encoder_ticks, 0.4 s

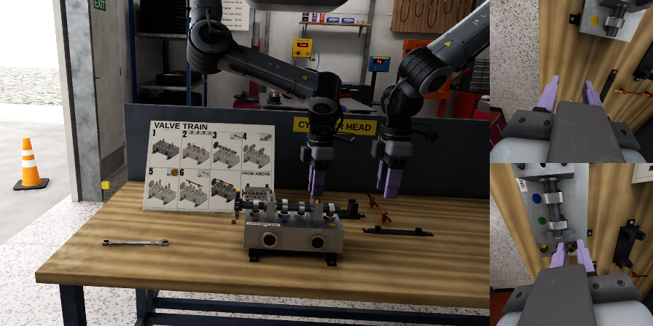R joints 37 -2 -102 80 -68 -50 -110, 180 80 156, 0 0 -100, -99 -13 0, 22. L joints 67 44 -125 111 -45 -31 58, 276 231 200, 0 0 -100, -100 0 0, 46. Torso joints 716. Base. Camera 1118 -81 495, -96 -3 -28, -5 100 4
2471,2024,889,2954,1270,1477,799,22,2816,2554,626,3311,1537,1692,2713,46,716,0,0,2048

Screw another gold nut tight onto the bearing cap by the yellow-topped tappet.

2566,1981,766,2967,1307,1582,412,22,2817,2554,626,3312,1535,1692,2714,46,715,0,0,2048
